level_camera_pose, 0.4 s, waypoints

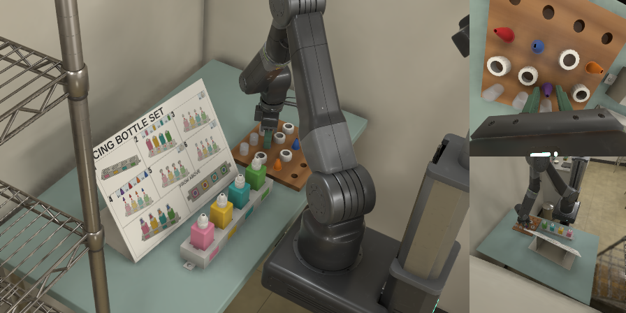R 171 1203 1470, 0 100 0, -12 0 -99, 32. Base. Camera 1242, 4 65 76, 100 -6 0
R543801617500600500488500401032 B500500500

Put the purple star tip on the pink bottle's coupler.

R543802617
